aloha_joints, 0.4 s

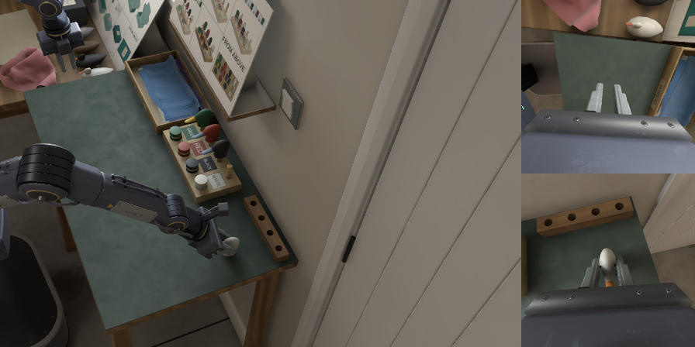R joints 32 37 3 86 -26 10 0, 602 -490 34, 62 -15 -77, -24 -97 0, 27. L joints -6 22 6 102 -27 58 -70, 458 180 131, 9 -1 -100, 99 -9 9, 18. Torso joints 445. Base. Camera 93 -1202 1362, 40 50 -76, 85 -52 11
[-0.107, 0.376, 0.103, 1.786, -0.465, 1.011, -1.222, 0.16, 0.566, 0.653, 0.060, 1.502, -0.456, 0.168, 0.003, 0.24, 0.445, 0.000, 0.000, 0.000]

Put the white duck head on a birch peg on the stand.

[-0.107, 0.376, 0.103, 1.786, -0.465, 1.011, -1.222, 0.16, 0.557, 0.586, 0.083, 1.498, -0.443, 0.237, -0.003, 0.19, 0.446, 0.000, 0.000, 0.000]
